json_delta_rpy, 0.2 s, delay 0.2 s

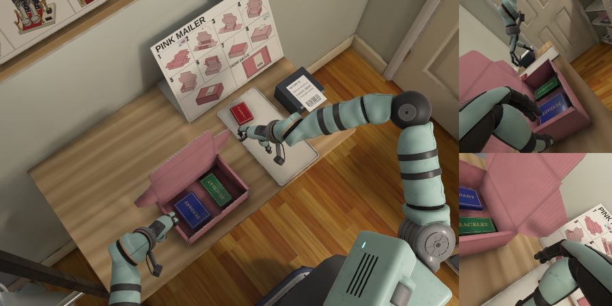R 571 -133 973, 0 0 -100, 92 39 0, 81, tips 13 -10 103, 18 85 106, 3 88 105. L 527 222 977, 3 -10 -99, -29 95 -10, 32, tips 13 -17 105, 18 -61 106, 4 -61 105. Base. Camera 217 257 2222, 28 -23 -93, -64 -77 0

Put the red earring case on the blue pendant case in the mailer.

{"right": {"position": {"x": 34.4, "y": -16.2, "z": -10.5}, "rotation": {"roll": 0.2, "pitch": 0.3, "yaw": -7.8}}, "left": {"grip": 0.40}}
